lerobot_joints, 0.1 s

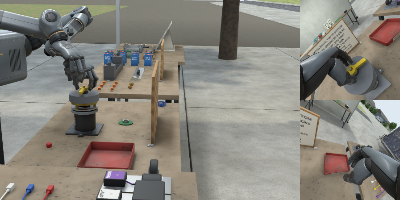R joints 126 68 -119 100 89 -58 70, 673 -224 292, 0 0 -100, 97 -25 0, 33, tips 17 22 123, 26 71 125, 6 72 125, -13 41 67. L joints 109 51 -96 120 68 -79 109, 552 3 198, 3 1 -100, -97 -23 -3, 44, tips 16 -17 124, 26 -77 125, 6 -77 125, -13 -40 66. Torso joints 541. Base. Camera 1490 -1343 591, -40 87 -27, 91 42 1
{"right_j1.pos": 126.4, "right_j2.pos": 68.4, "right_j3.pos": -119.2, "right_j4.pos": 100.3, "right_j5.pos": 88.5, "right_j6.pos": -57.5, "right_j7.pos": 70.4, "right_grip.pos": 34, "right_thumb_x.pos": 16.9, "right_thumb_y.pos": 22.1, "right_thumb_z.pos": 123.5, "right_index_x.pos": 25.7, "right_index_y.pos": 71.1, "right_index_z.pos": 124.6, "right_middle_x.pos": 5.6, "right_middle_y.pos": 71.6, "right_middle_z.pos": 124.6, "right_ring_x.pos": -13.1, "right_ring_y.pos": 40.5, "right_ring_z.pos": 66.6, "left_j1.pos": 109.0, "left_j2.pos": 50.8, "left_j3.pos": -96.2, "left_j4.pos": 119.9, "left_j5.pos": 68.3, "left_j6.pos": -78.6, "left_j7.pos": 109.0, "left_grip.pos": 46, "left_thumb_x.pos": 16.4, "left_thumb_y.pos": -16.6, "left_thumb_z.pos": 123.7, "left_index_x.pos": 26.3, "left_index_y.pos": -77.1, "left_index_z.pos": 125.0, "left_middle_x.pos": 5.6, "left_middle_y.pos": -77.0, "left_middle_z.pos": 124.6, "left_ring_x.pos": -13.1, "left_ring_y.pos": -40.2, "left_ring_z.pos": 66.3, "t1.pos": 541.3, "forward.pos": 0.0, "left.pos": 0.0, "turn_left.pos": 0.0}

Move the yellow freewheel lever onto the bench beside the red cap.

{"right_j1.pos": 126.4, "right_j2.pos": 68.4, "right_j3.pos": -119.2, "right_j4.pos": 100.3, "right_j5.pos": 88.5, "right_j6.pos": -57.5, "right_j7.pos": 70.4, "right_grip.pos": 34, "right_thumb_x.pos": 16.6, "right_thumb_y.pos": 22.1, "right_thumb_z.pos": 124.0, "right_index_x.pos": 25.3, "right_index_y.pos": 71.3, "right_index_z.pos": 124.6, "right_middle_x.pos": 5.6, "right_middle_y.pos": 71.4, "right_middle_z.pos": 124.8, "right_ring_x.pos": -13.2, "right_ring_y.pos": 40.7, "right_ring_z.pos": 66.4, "left_j1.pos": 108.5, "left_j2.pos": 50.5, "left_j3.pos": -96.5, "left_j4.pos": 119.9, "left_j5.pos": 67.7, "left_j6.pos": -78.4, "left_j7.pos": 109.4, "left_grip.pos": 46, "left_thumb_x.pos": 16.5, "left_thumb_y.pos": -16.4, "left_thumb_z.pos": 123.7, "left_index_x.pos": 25.8, "left_index_y.pos": -77.2, "left_index_z.pos": 125.0, "left_middle_x.pos": 5.6, "left_middle_y.pos": -77.1, "left_middle_z.pos": 124.5, "left_ring_x.pos": -13.3, "left_ring_y.pos": -40.3, "left_ring_z.pos": 65.8, "t1.pos": 541.4, "forward.pos": 0.0, "left.pos": 0.0, "turn_left.pos": 0.0}
